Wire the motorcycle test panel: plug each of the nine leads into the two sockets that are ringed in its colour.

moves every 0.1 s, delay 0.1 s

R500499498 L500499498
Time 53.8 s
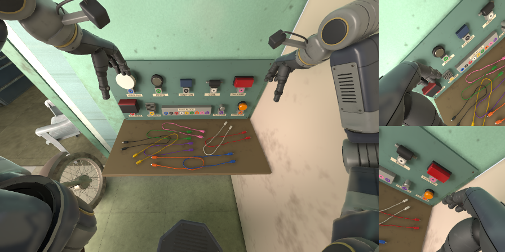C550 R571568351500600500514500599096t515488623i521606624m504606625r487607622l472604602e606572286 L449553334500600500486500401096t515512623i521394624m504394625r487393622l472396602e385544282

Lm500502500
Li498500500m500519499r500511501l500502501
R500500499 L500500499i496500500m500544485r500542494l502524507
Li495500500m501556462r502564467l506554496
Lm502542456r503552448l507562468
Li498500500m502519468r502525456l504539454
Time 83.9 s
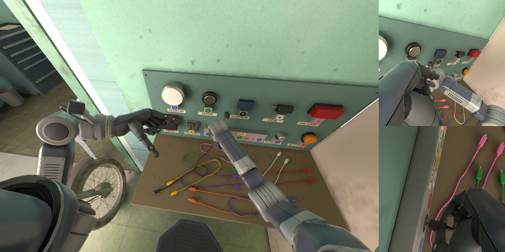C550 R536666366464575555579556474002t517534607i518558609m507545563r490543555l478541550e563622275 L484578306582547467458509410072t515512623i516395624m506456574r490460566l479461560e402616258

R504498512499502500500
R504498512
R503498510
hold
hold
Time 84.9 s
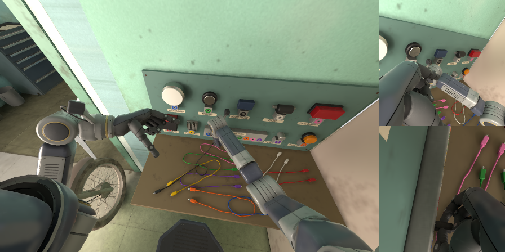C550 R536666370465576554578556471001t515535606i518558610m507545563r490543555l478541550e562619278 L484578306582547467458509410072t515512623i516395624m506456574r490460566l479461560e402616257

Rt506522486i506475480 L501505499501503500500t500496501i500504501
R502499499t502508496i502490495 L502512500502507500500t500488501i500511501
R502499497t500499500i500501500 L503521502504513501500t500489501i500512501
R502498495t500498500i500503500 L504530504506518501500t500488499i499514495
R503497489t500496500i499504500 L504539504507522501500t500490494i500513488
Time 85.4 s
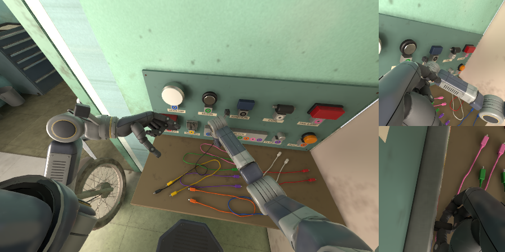C550 R536666369465576555578556472002t516534606i518558610m507545563r490543555l478541550e562619278 L484583307578549460449511415057t515502624i516405625m506456574r490460566l479461560e405619258

R503496483t500495501i499505500 L504544504508525502500t500488487i501513483e504500516
R505492477t500488500i499511499m500499505r500498504l501498502 L504545504509527502500t500488484i501510487e500495523
R506488472t500486501i499514498m500498507r500499503l501498505 L504546504509527502500t501490488i500503494e501493527
R510485468t501491500i499510498m500499508r500498507l500499504 L504546504509526502500i500503498e503492530
R514482466t501497499m500500506r500499504l500499506 L504546504510526502500i500502500e504491533
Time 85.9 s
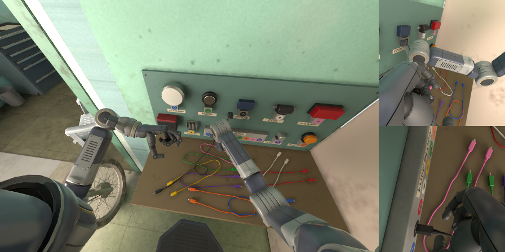C550 R538662360465576554578556472020t515522607i517570609m507544567r490542558l479540552e564624270 L485607309551557436416519450029t516485609i516423608m506456574r490460566l479461560e408619266

R521480465m500500505 L504546504510527502500i501504499e506490535
R527481466r500500502l501500504 L503546503509527502500t500495498i501507498m500500498r500499498l500500498e510489536
R534484468r500500502l501500502 L503546503509526501500t500499499i500501500m501500500r500499500l501500500e513488535
R538486471r500500502 L502546502509526501500i500498501m500500501
R536489475r500500502 L502547502510527502500m500500501r500500501l500500501
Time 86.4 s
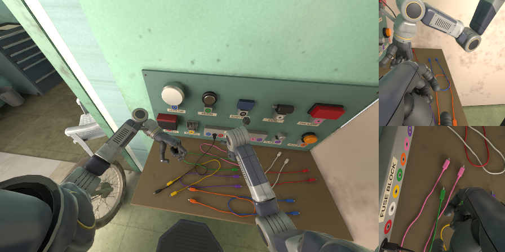C550 R551653342465576555578556472025t517519606i516575608m507543574r490541563l479539559e566631254 L485633311515569429402521500021t516479606i517429606m506456573r490460565l479461559e413614284

R532492480r500500502 L501547501510527502500
R523495486 L500546501509527501500
R515497491 L499546500509527501500e529490525
R507498496 L498546499510526501500e529491521
L497545498510526501500e530495516
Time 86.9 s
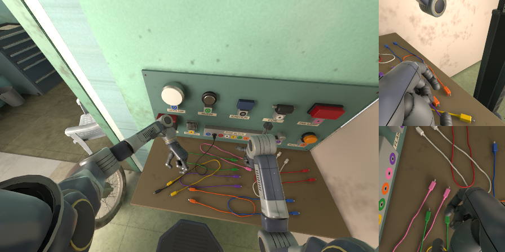C550 R565649333465576554578556472025t517519606i516575608m506543574r490541566l479539559e564633245 L483659312480580443415515551024t516481606i517426608m506456574r490460566l478461560e426609300

L496540497508524501500e528498511
L495534496507520501500
L495524496505514500500
L497515497503509500500
L498507498502505500500
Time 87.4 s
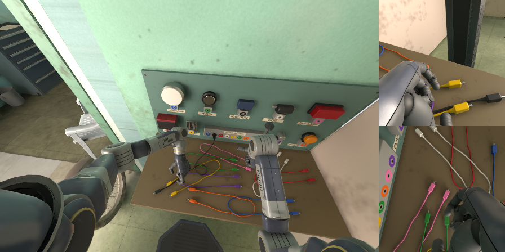C550 R566649333465576554578556471025t517519606i516575608m507543574r490541566l479539559e564633245 L480679312460585466442505581025t516481606i517426608m506456574r490460566l478461560e439608305

hold
hold
hold
L497503497t500496500i500505500
L494507494
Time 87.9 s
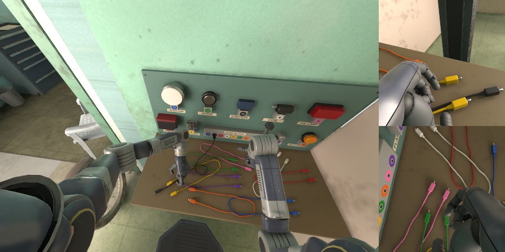C550 R566649333465576554578556471025t517519606i516575608m507543574r490541566l479539559e564633245 L480682312458586469445503584024t516481606i517426608m506456574r490460566l478461560e440608305

L491511492501499500500i500505500
L490513491i501505500
L492513493t501497500i501505500
L496511497i501505500
L498508499t501497500i501505500
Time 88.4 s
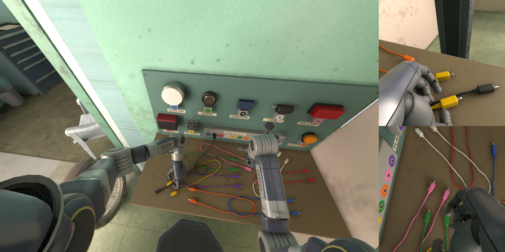C550 R566648333465576554578556471025t517519606i516575608m507543574r490541566l479539559e565633245 L476688309458586470445503583015t517476606i518434608m506456574r490460566l478461560e438611302

L499505499t500497500i500505500
Lt500497500i500505500
Lt500496500i500505500
Lt500496500i501505500
Lt500496500i501505500
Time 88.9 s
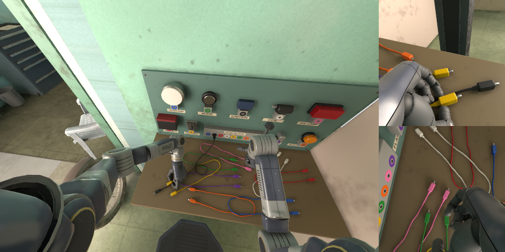C550 R566649333465576554578556471025t517519606i516575608m507543574r490541566l479539559e564633245 L476690309459586470445503583007t518471606i518441608m506457574r490460566l478461560e439611302

Lt500498500i501505500
Lt500501500i501506499
Lt500491496i501509495m500500499r500500499l501500499
Lt502479489i504519486m500500497r500500497l501500497
Lt504469480i506526477
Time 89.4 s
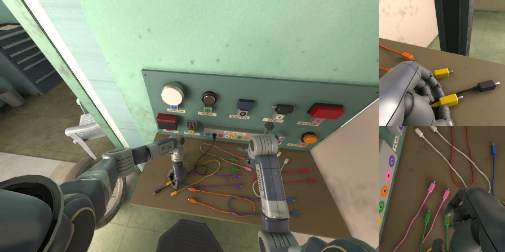C550 R566649333465576554578556471025t517519606i516575608m506543574r490541566l479539559e564633245 L476690309459586470445503583004t518469607i518444609m506456574r490460565l479461559e439611302

Lt504469478i507527475m500500497r500500497
Lm500500497r500500497l501500498
Lt504470477i507528475m500500497l501500498
L500501498t504470477m500500497r500500497l500500498
Li507529474m500500497r500500497l500500498
